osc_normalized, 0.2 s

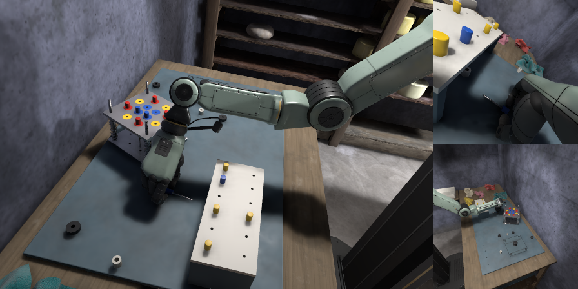R 687 199 890, 0 0 -100, 20 98 0, 11, tips 22 35 129, 23 78 131, 8 52 89, -13 48 80. Base. Camera 547 664 1493, 5 -75 -66, -98 -17 12

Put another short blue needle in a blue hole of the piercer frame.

[0.000, 0.000, 0.000, 0.000, 0.000, 0.000, 0.87, -0.001, 0.023, 0.000, 0.003, -0.022, 0.000, 0.000, 0.000, 0.000, 0.000, 0.000, 0.000, 0.000, 0.000, 0.000]
